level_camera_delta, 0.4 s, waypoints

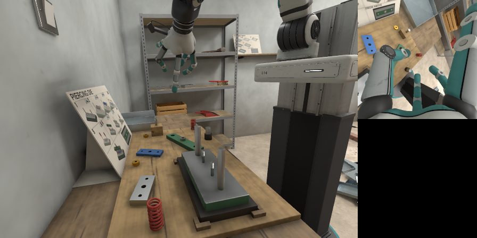R -12 -30 627, -20 69 70, 95 -4 31, 59, tips 0 -38 147, 113 -37 129, 22 30 147, -22 31 147, -113 -37 129. Base. Camera 1112, -1 26 97, 100 6 0

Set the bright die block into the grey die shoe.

R453505365465524499501t500500500i500500500m500500500r500500500l500500500 B500500500
